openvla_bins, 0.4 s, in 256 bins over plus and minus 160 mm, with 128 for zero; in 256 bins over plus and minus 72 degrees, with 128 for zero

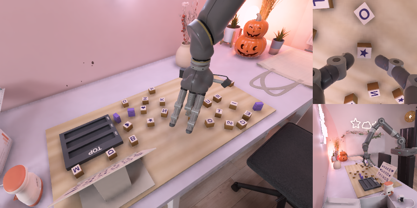R 143 16 632, 3 77 64, -51 56 -65, 33, tips 0 -29 176, 30 121 160, 0 27 178, -30 121 160. Base. Camera 510, -5 -75 -66

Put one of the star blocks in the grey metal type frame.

129 137 136 128 127 128 56 128 128 128 128 128 128 128 128 128 128 128 128 128 128 128
